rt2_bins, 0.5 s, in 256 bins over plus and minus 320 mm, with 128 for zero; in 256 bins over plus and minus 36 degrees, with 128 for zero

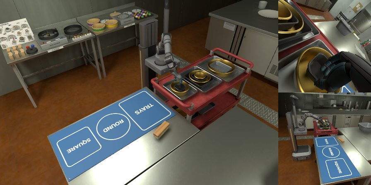R 553 -239 931, -2 3 -100, 100 5 -2, 21, tips 13 20 104, 18 54 104, 3 52 102. Base. Camera 1460 -1241 1990, -63 42 -66, 58 81 -5

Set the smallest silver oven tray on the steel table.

0 126 128 146 124 123 122 181 128 129 128 128 128 128 128 129 128 128 128 128
